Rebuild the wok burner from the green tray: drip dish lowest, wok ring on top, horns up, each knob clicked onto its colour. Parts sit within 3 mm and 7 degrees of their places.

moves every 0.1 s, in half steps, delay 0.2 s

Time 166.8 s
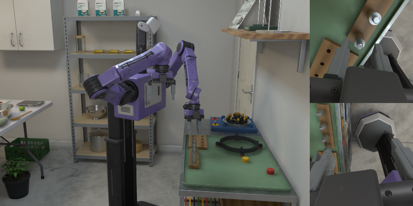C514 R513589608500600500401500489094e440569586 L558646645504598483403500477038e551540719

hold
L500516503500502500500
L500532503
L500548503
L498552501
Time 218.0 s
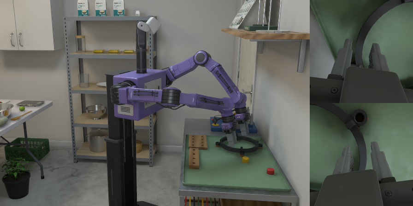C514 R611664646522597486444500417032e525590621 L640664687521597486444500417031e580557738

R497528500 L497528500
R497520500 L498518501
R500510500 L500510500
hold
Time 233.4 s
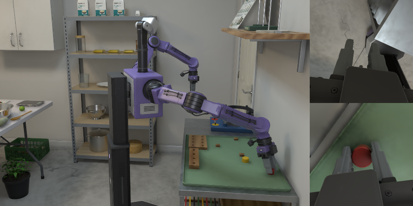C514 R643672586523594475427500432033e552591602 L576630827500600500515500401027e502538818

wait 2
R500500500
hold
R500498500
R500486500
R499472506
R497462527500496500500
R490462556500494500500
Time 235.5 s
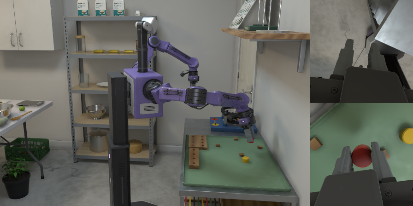C514 R634654645529594481448499415033e553584603 L576630827500600500514500401027e502538818

R478470633500478500500e546482551
R478472633501478502500e546478558
R480472631501478502500e545474564
R480472631500476500500
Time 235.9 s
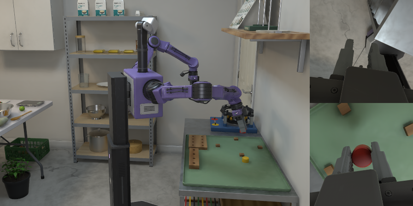C514 R630649669531594485459499409033e561580611 L577630827500600500515500401027e502538818

R478470633502476499500
R478470633502476499500
R477472631502478499500
R477472631500478500500
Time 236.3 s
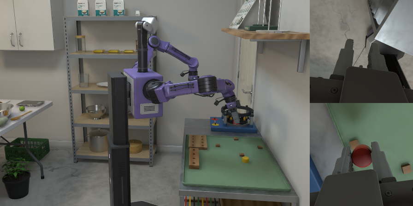C514 R627644693533594490473499404033e569575624 L577630827500600500514500401027e502538818

R478470633501478502500e528488593
R478470633501478502500e523492596
R478472633502478499500
R478474633502478499500
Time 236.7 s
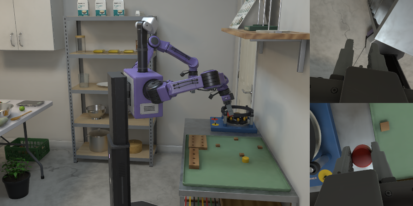C514 R623638717533594495486499401033e575571640 L576630827500600500515500401027e502538818

R477482634502478499500
R477490634502480499500
R478504635502480499500
R479514634502480499500
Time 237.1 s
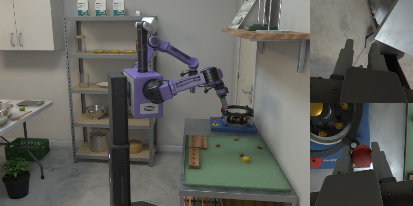C514 R619634741534594499500499400033e578570659 L576630827500600500514500401027e502538818

R480524631500482500500
R481534626502482499500
R483558607502484499500
R487582582502484499500
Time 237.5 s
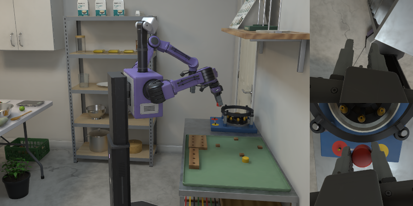C514 R615637765533594503511499401033e576573680 L577630827500600500515500401027e502538818

R492592552502488499500
R498586528502490499500
R501566512
R501542504502496499500
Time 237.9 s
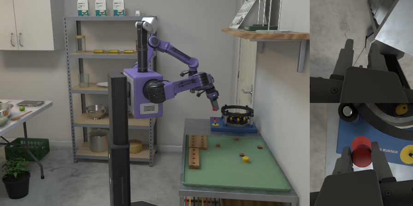C514 R613651779533594506520499402033e571583696 L576630827500600500514500401027e502538818

R501522502
hold
R502502499
hold
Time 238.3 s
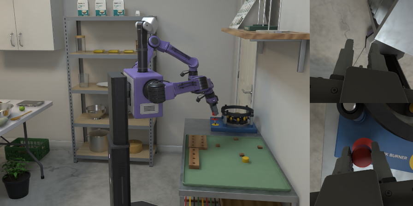C514 R613659780533594508523500403033e571589698 L576630827500600500514500401027e502538818

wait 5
R500510497
R501520494
R499524496
R500520497
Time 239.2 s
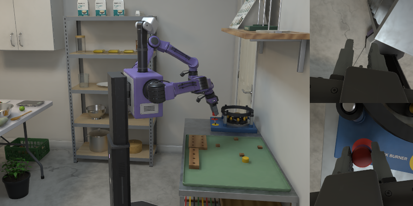C514 R613659780533594508522500403033e571589698 L576630827500600500514500401027e502538818

R500518500
R500518500
R500520500
R500518500
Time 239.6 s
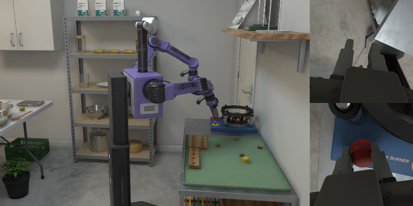C514 R613662780533594508522500403033e571591697 L576630827500600500515500401027e502538818

R500516500
R499518498
R502520499
R502526499
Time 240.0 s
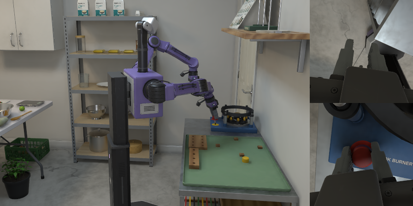C514 R613666780533594508522500403033e571593698 L577630827500600500515500401027e502538818

R502530499
R503530498
hold
hold
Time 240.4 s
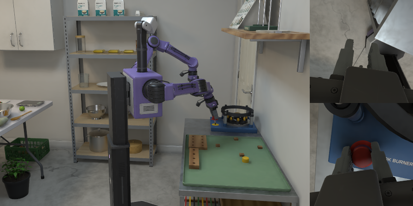C514 R613666780534594508522500403033e570593699 L576630827500600500515500401027e502538818

R502518499
R500508497
R500500497
R499496498
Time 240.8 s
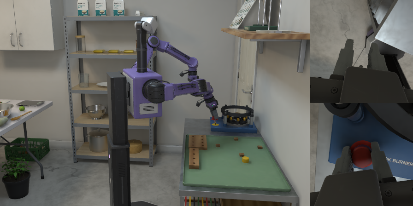C514 R613666780534594508522500403033e570593699 L576630827500600500515500401027e502538818

hold
R499494498
hold
hold
R500494497500500500513
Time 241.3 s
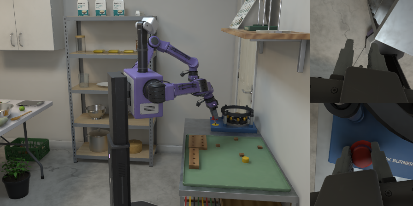C514 R613666780534594508522500403033e571593698 L577630827500600500515500401027e502538818

hold
hold
hold
R498498501
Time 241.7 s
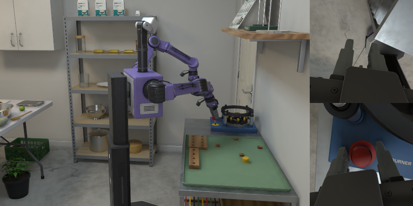C514 R613665780534594508522500403046e571592698 L576630827500600500514500401027e502538818

R498492501
R498482501
R499472498
R500462497500502500500
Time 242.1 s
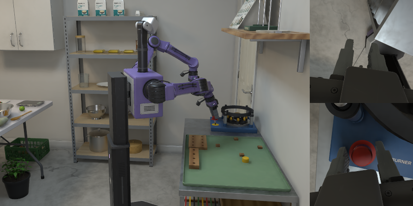C514 R613664780534594508522500403046e571592698 L577630827500600500514500401027e502538818

R501448494498506501500
R501428492498510501504e501468492
R500406483498516501500e501450484
R501400460501522502500e512442465
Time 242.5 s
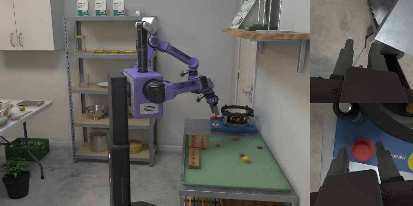C514 R613657779533594507520500402047e571588697 L577630827500600500514500401027e502538818

R506414425501528502500
R509442394500530503500
R509466374500532503500
R509484367500534503500
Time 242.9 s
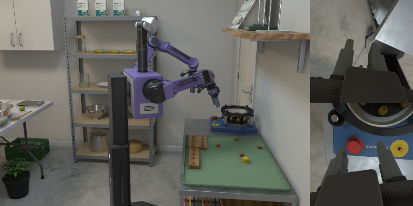C514 R614640771534594502507500400050e573579691 L576630828500600500515500401027e502538818

R508494365500534503500
R508500365498536504500
R508504365498536504500
R508510365500538503500
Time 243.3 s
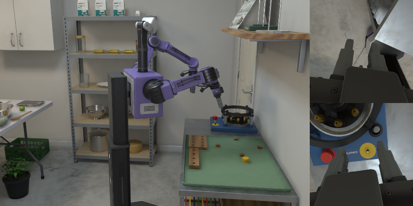C514 R615637748532595496486501401050e577572672 L577630827500600500514500401027e502538818

R508520365500538503500
R508526365500540503500e492512401
R507532368500540503500
R507534368500540503500
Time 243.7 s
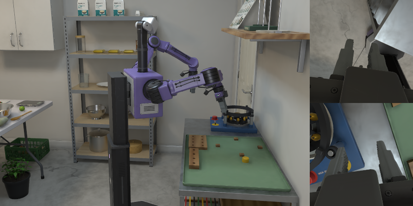C514 R616639724529595489464501407050e577570653 L576630827500600500514500401027e502538818

R506534369500540503500
R506532369500540503500
R504532370500540503500
R507532371500538503500
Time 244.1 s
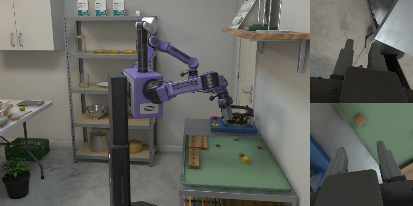C514 R618644700525595483442500418050e574573635 L577630827500600500514500401027e502538818

R507532371500538503500
R505532372501538502500e456532423
R506530373501536502500
R506530373501536502500
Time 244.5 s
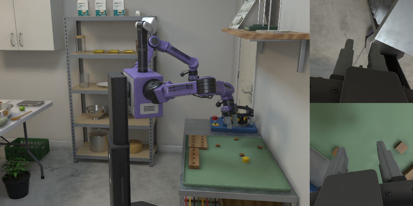C514 R619650677518596478425500434050e568576621 L576630827500600500514500401027e502538818

R506530373501534502500
R505530372500532500500
R506530373500530500500
R506530373500528500500
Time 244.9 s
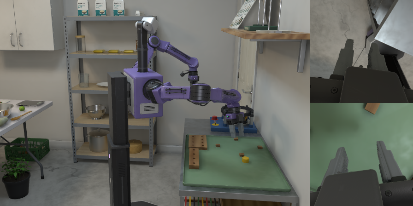C514 R620655654512596477412500453050e559582608 L576630827500600500514500401027e502537818

R507530378500526500500
R507526388500524500500
R505522406500518500500
R504516429500514500500
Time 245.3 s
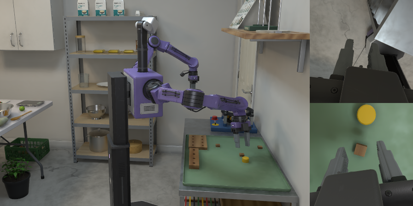C514 R621661631508597475405500468050e550586600 L576630827500600500514500401027e502537818

R503512452498508501500
R502506472
R501504487500502500500
R499500496
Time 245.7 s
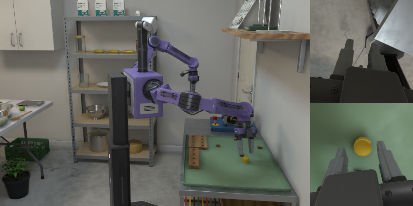C514 R622664619506597475403500476050e546589597 L576630827500600500514500401027e502537818

hold
hold
hold
hold
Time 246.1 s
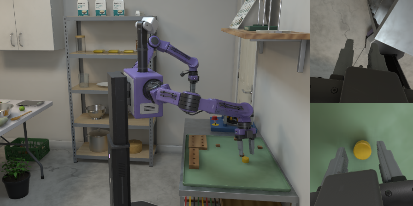C514 R621664618506597475403500477050e545589597 L576630827500600500514500401027e502537818

hold
R501500502
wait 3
R498516501
R498532501
R498536501
R501530502
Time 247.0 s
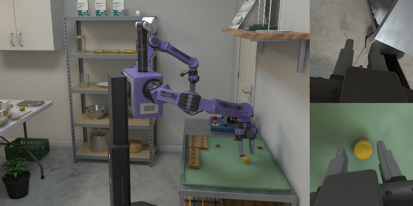C514 R622665618506597475403500477050e545589597 L576630827500600500514500401027e502537818

R501526502
R500522500499500498500
R500516500
hold
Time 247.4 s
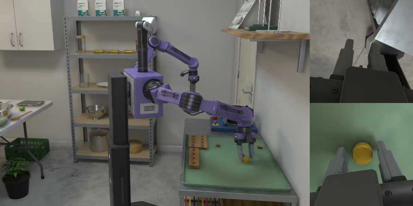C514 R622671618506597475403500477050e547589598 L577630827500600500514500401027e502537818

hold
hold
R500500500500500500460
R500500500500500500460
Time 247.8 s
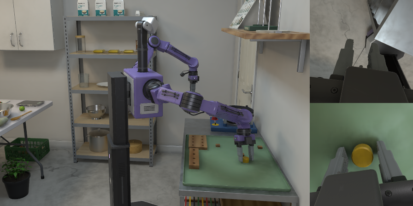C514 R622673618506596474403500477050e548590599 L577630827500600500514500401027e502537818

R500500500500500500460
R500500500500500500490
R500496500500500500490
R499486498500500500490
R498472504
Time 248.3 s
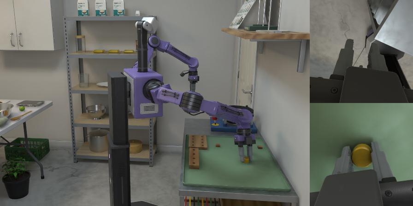C514 R622673618506596474403500477033e548590599 L576630827500600500514500401027e502537818

R497462527500494500500
R495458555500486500500
R492460589500476500500e514490510
R488464611498470501500e524486517
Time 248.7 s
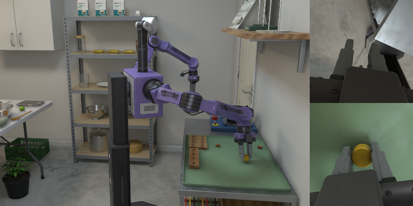C514 R621669620506596475403500476033e547589598 L577630827500600500514500401027e502537818

R486468627500466503500e536484526
R487470631501462502500e544478535
R487470631501460502500
R486470630502458499500
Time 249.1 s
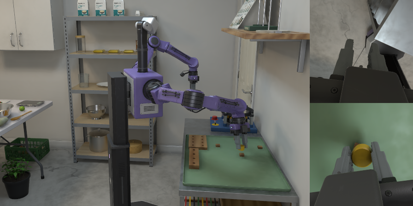C514 R620662638510596475408500460033e551587601 L576630827500600500515500401027e502538818

R486470627502456499500
R486470627502456499500
R487472624501456502500
R487472621501456502500
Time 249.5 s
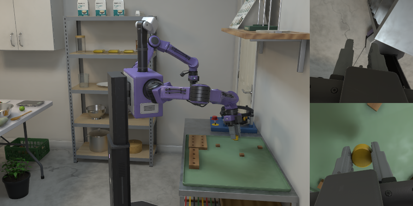C514 R618657661516596479422500438033e559582609 L576630827500600500514500401027e502537818

R488474618501456502500
R488472618500456500500
R488472618502456499500e534486566
R487472621502454499500
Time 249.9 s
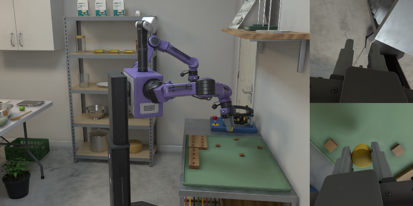C514 R616652683521597484442499419033e567577620 L577630827500600500514500401027e502537818

R486472622500454500500
R487472624500456500500
R485472628500456500500
R485472628503456500500
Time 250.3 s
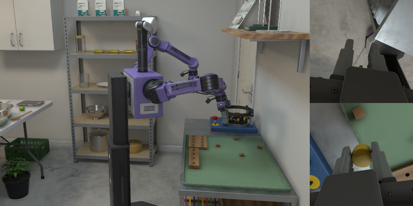C514 R614647705525596490467499406033e573574633 L577630827500600500515500401027e502538818

R484480631503456500500
R485494628502458499500
R487528617502462499500
R487560597502466499500e512544577
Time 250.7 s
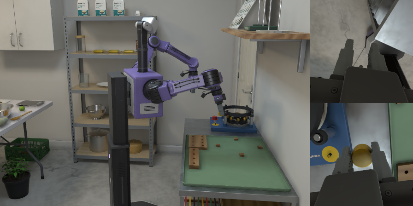C514 R611642728526597498493499400033e577571650 L576630827500600500515500401027e502537818

R492578569502472499500e511554554
R497578544502478499500
R500560524502486499500
R499542513500490500500
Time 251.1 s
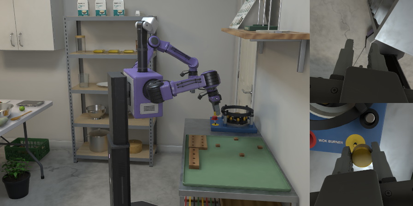C514 R609650747526597503515499401033e579577665 L576630828500600500515500401027e502538818

hold
hold
R500502500
hold
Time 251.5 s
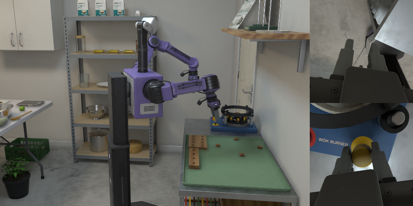C514 R608659750526597505523499403033e580582668 L577630827500600500514500401027e502538818

hold
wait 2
R502510499
R502520499
R502524499
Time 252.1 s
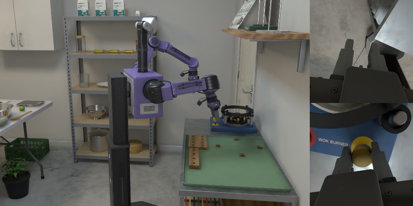C514 R608659751526597505523499403033e580582668 L576630827500600500515500401027e502538818

R500520500
R500518500
R499518498
R499520498
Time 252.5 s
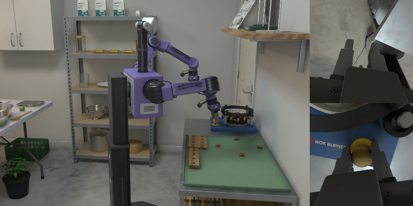C514 R609663750526597505523499403033e580584669 L577630827500600500515500401027e502538818

R502518499
R500516500
R500518500
R502522499
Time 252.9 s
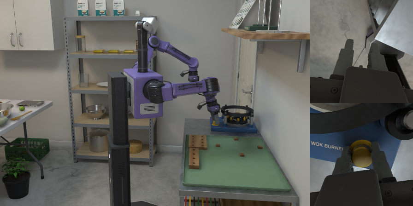C514 R609666750525597505523499403033e580586669 L577630827500600500514500401027e502538818

R502528499
R502530499
R503532500
hold
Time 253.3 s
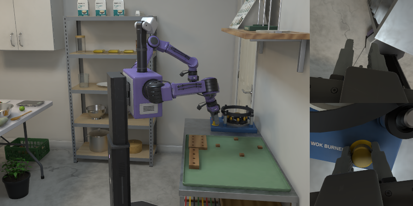C514 R609666750527596506523500403033e580586669 L576630827500600500514500401027e502538818

hold
hold
R502518499
R502506499
R500500500
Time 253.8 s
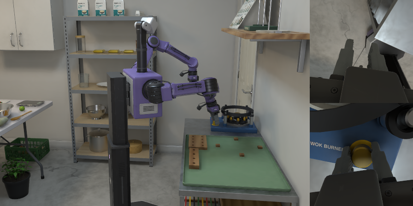C514 R609666750527596506523500403033e580586670 L576630827500600500514500401027e502538818

R500496500
R500494500
hold
hold
